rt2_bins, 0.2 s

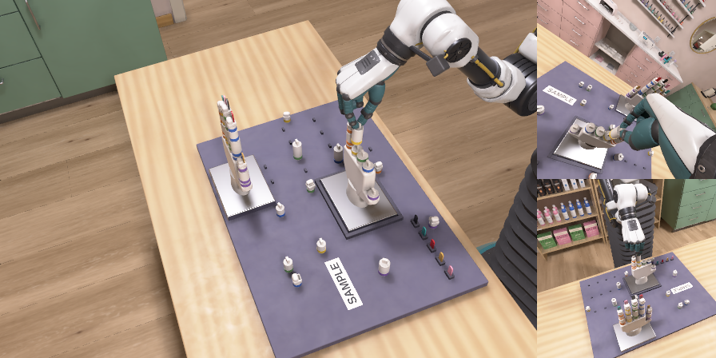R 512 -257 1078, 5 0 -100, 96 -27 5, 0, tips 12 38 124, 17 52 125, 7 45 63, -10 43 56, -22 42 51. Base. Camera 952 329 1783, -25 -60 -76, -87 48 -9

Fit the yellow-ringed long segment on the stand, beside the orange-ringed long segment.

0 128 127 127 135 129 110 255 128 128 128 128 128 128 128 128 128 128 128 128 128 128 128 128 128 128
